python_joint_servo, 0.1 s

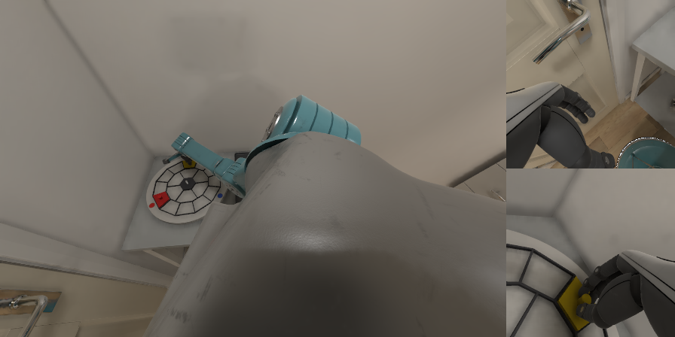R joints 25 17 14 65 -9 -58 32, 515 -498 44, 0 0 -100, 69 -72 0, 6, tips 14 35 124, 24 58 125, 7 55 125. L joints 13 18 -31 131 20 -113 63, 311 109 172, -37 -30 -88, -87 -22 44, 60, tips 15 -9 124, 21 -84 125, 4 -84 125. Torso joints 422. Base. Head -73 52. Camera 56 -72 672, 18 -59 -78, -96 -29 0
right.servo_j([0.434, 0.297, 0.244, 1.129, -0.148, -1.007, 0.555])
right.gripper.move(0.006)
right.move_thumb(0.014, 0.035, 0.124)
right.move_index(0.024, 0.058, 0.125)
right.move_middle(0.007, 0.055, 0.125)
left.servo_j([0.223, 0.311, -0.537, 2.282, 0.352, -1.980, 1.098])
left.gripper.move(0.060)
left.move_thumb(0.015, -0.009, 0.124)
left.move_index(0.021, -0.084, 0.125)
left.move_middle(0.004, -0.084, 0.125)
torso.move(0.422)
base.move(0.000, 0.000, 0.000)
head.move(-1.275, 0.902)

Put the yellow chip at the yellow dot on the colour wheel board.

right.servo_j([0.435, 0.297, 0.244, 1.123, -0.148, -1.005, 0.555])
right.gripper.move(0.013)
right.move_thumb(0.014, 0.031, 0.124)
right.move_index(0.024, 0.061, 0.125)
right.move_middle(0.007, 0.059, 0.125)
